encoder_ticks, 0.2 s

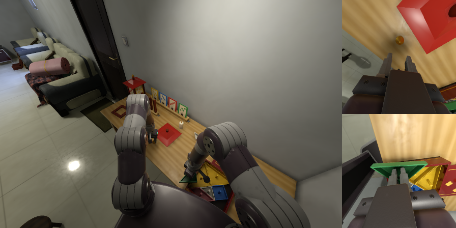R joints -42 28 39 105 -1 9 -32, 289 19 125, 0 0 -100, 96 -27 0, 11. L joints 25 50 22 90 1 18 -7, 425 358 87, 0 0 -100, 32 -95 0, 38. Torso joints 776. Base. Camera 17 33 894, 65 27 -71, 38 -92 0
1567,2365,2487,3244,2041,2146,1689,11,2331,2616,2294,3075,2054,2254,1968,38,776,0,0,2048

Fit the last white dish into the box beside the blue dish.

1567,2364,2487,3245,2042,2145,1688,0,2330,2615,2295,3076,2054,2254,1969,38,776,-1,0,2033
